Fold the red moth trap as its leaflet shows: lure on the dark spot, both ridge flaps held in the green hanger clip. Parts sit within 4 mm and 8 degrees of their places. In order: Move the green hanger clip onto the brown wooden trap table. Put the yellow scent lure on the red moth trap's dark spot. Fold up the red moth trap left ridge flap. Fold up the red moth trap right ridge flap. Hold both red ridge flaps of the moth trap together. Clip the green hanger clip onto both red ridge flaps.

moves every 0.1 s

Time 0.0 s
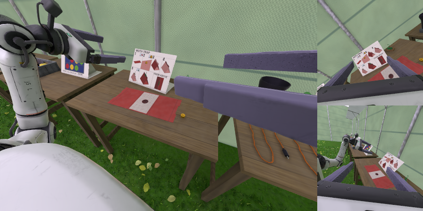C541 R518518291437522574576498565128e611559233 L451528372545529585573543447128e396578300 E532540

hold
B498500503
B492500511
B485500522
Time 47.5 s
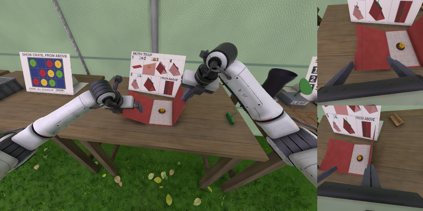C542 R531584354484588544597523490001e588567283 L459604355505583555600496497128e395575281 E506541

L517472497506500499500
L518474497505500499500
L518477498505500499500
L518479498505500498500
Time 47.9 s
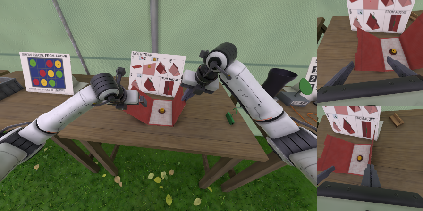C542 R531584354484588544597523490001e588567283 L466593354505578562600496497128e399573286 E506541

L519481497505500498500e509493510
L520483497505501499500e507487511
L522486496505503499500e507484511
L524488493505507499500e501486507
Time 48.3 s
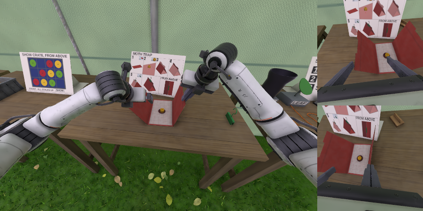C542 R531584354484588544597523491001e588567283 L475585352507573568600496494128e403568291 E506541

L524491490505512499500e499492502
L524494489506514500500e498498499
L523497489506514500500
L522498490505513500500
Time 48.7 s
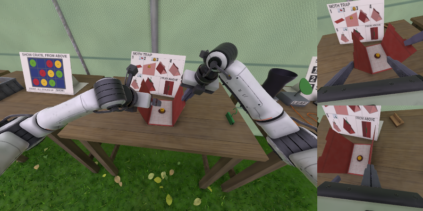C542 R531584354484588544597523490001e588567283 L485583347521567571596498474128e402566291 E506541

R499505500 L520501491504512500500
R496504501 L519502492504512500500
R493503501 L517502493504510500500
R489503502 L518501495503506500500
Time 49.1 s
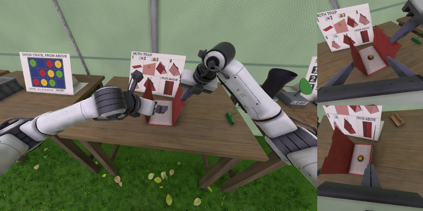C542 R529584354484588544597523490001e587566284 L493583343532563571591500459128e401568290 E506541

R486503502 L520501497502503499500
R483503502 L517501498
R481504503 L512502499
R481505503 L507501500500499500500
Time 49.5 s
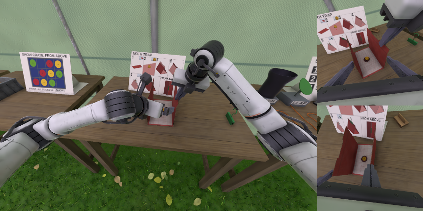C542 R521583355484588544597522490001e582565286 L500584343533562571591500458128e407569292 E506541

R482506503500500499500 L503501502500498500500
R482506503499500494500
R484505502498500489500e479479512
R490505502499501491500e488482508
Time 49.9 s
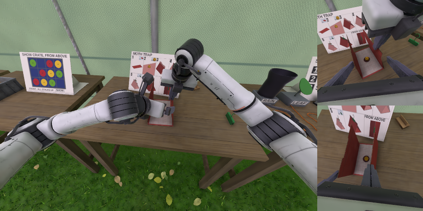C542 R514583356494590543599511490001e574560290 L500584343532562572591500459128e409569293 E506541

Re496495502
hold
hold
L501501503500494500500
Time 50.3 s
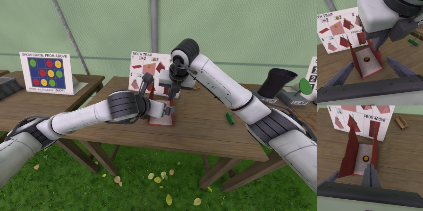C542 R514584356495590543599510490001e573558290 L500584343531562572592500461128e409570293 E506541

L503500505500488500500
L505500506500486500500e526494513
L504500507500486500500e523486514
L502501508500487500500e521485512
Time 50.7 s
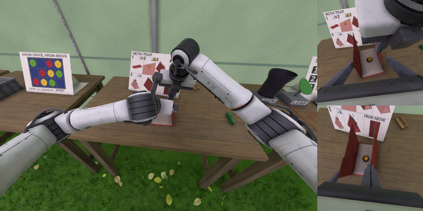C542 R514583356495590543599510490001e573558290 L502584346515562577598500480128e419567298 E506541

L501502507500488500500e519485510
L500502504500492500500
hold
hold
L500501500500500500466
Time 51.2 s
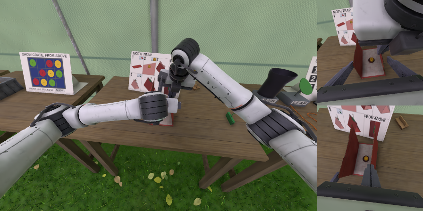C542 R514583356495590543599510490001e573558290 L502584347508561579599500490128e424563300 E506541

hold
hold
hold
L501500501
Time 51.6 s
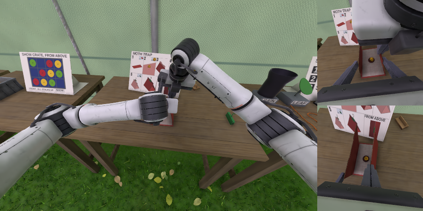C542 R514583356495590543599510490001e573558290 L502584347508561579599500490094e424563300 E506541

hold
R501503501500500500525
hold
hold
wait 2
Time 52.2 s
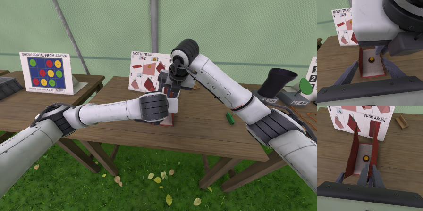C542 R514584356495590543599510490026e573558290 L502584347508561578600500490094e424563300 E506541

R501500500
R500497499
R500485500e503483503 L500501500e497496501
R500472500e505469505 L500502500500500500496e496492502
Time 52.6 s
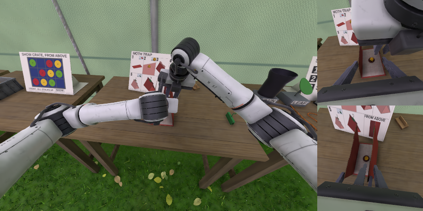C542 R514582356495590543599510490026e574555291 L502584347508561579599500490094e424562300 E506541

R502476500e504476503 Le497493502
R505487499499500500516 L500502500500501500492
R515491499500500500500 Le497493501
R527490498e526489494 L500501500499500500496e498488503
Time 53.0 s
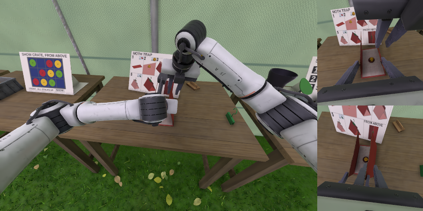C542 R517574355495590543599510490026e577549291 L502585347509561579599500489086e423560301 E506541

R540493496501500499500e536491490 Le499491502
R548497495 L500500500500500500496e499494501
R551500495500500499500 Le498491502
R553500495501500499500 L500501500500500500496
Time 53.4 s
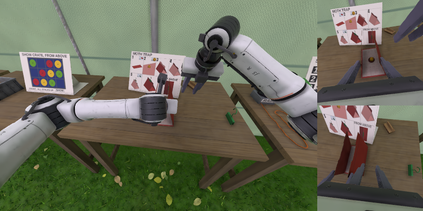C542 R537572354496589545599509490042e593547285 L502585347508562578599500489079e422556302 E506541

R554499495501500498500 Le500493501
R554499496501500498500 L500500500500500500496e499491501
R553498499502500498500 L500501500e499489502
R553498501502500497500 L500501500500500500496e499490502
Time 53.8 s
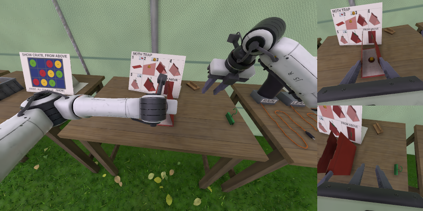C542 R561571352498588547599507490042e609549275 L502586347508562578599500489071e422552303 E506541

R554497502502500497500 L500500500e500493501
R554496502502501497500 L500500500500500500495e500492501
R553498502503501497500 L500501500
R551500503503500497500 L500501500500500500496
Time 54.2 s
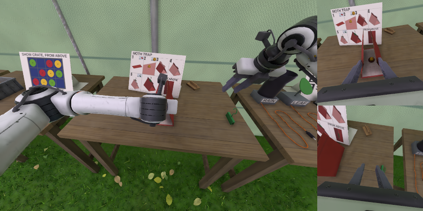C542 R584570353502586550599503490042e619548265 L502586347508561579599500489063e421549303 E506541

R545509502502500497500 L500501500
R537520501502501498500 L500501500500500500496
R527534501 L500501500
R519544501 L500501500500500500496
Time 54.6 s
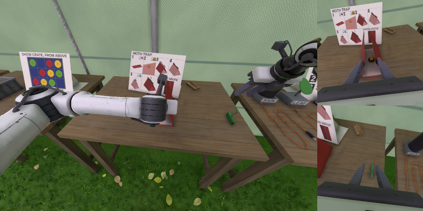C542 R601578354505585553599501490042e625551255 L502586347508561579599500489055e421549303 E506541

R514546501500500499500
R511540500 L500501500500500500496
R507527500
R504514500 L500501500500500500497
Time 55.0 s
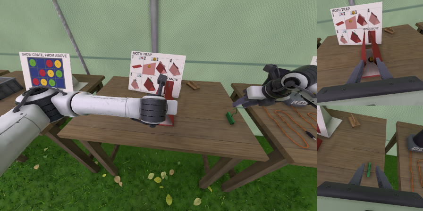C542 R606595354505585553599500490042e626556250 L502586347508561579599500489048e421549303 E506541

R502506500
hold
hold
L500500500500500500497
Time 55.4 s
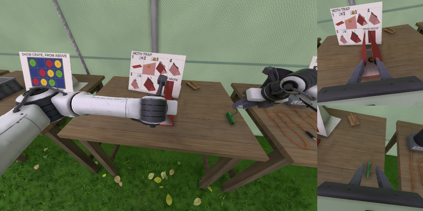C542 R607597354506585553599500490042e627557250 L502586347508561579599500489045e421549303 E506541

L500500500500500500496
L500501500500500500497
hold
L500501500500500500497
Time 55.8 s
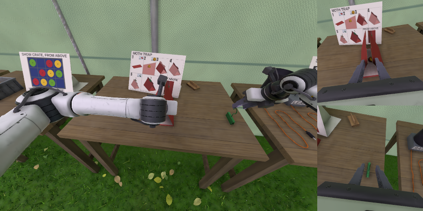C542 R607597354506585553599500490042e627557250 L502587347508561579599500489040e421549303 E506541

hold
L500501500500500500497
hold
hold
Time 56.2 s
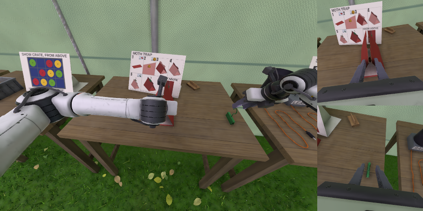C542 R607597354505585553599500490042e627557250 L502587347508561579599500489034e421550303 E506541

hold
R499505500 L500501500500500500497
R499511500 L501502500500500500494
R500522499
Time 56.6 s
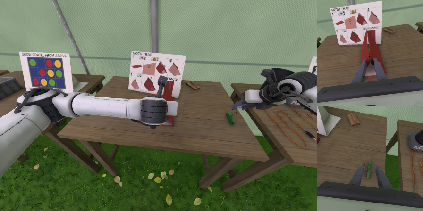C542 R606600354505585553599500490042e627558249 L502587347508561579599500489028e422550303 E506541

R501532499 L501501500499500500496
R501536500 L500502500
R499535500 L500501500500500500496
R500529500 L500502500
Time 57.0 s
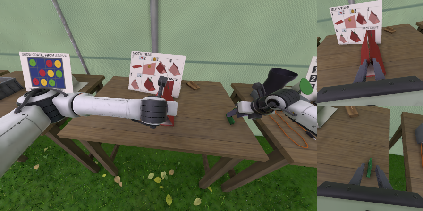C542 R606615354505585552599500490042e626562248 L502588347508562578599500489022e422550303 E506541

R500521500 L500502500500500500495
R500513500
R500507500
R500503500
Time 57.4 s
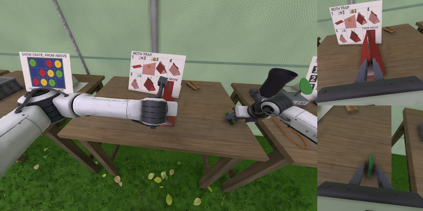C542 R606620354505585553599500490042e626564247 L502588347509562578599500489018e422550303 E506541

hold
R500500500500500500460 L500502500500500500495
R500500500500500500460
R500500500500500500460 L500502500
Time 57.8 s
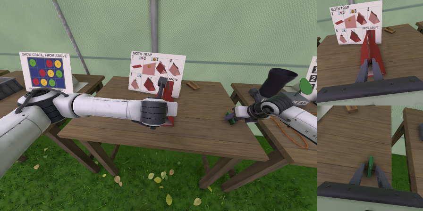C542 R606620354505585553599500490042e626565247 L502588347509561578599500489016e422550303 E506541

hold
R500500500500500500461
hold
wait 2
L500502500499501501494
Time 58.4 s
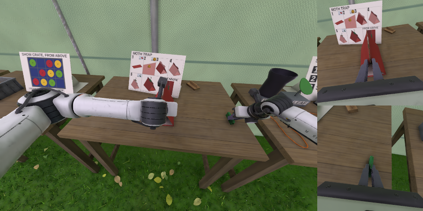C542 R606620354505585553599500490010e626564247 L502588347509561579599500489016e422550303 E506541

hold
L500503500500500500500
hold
hold
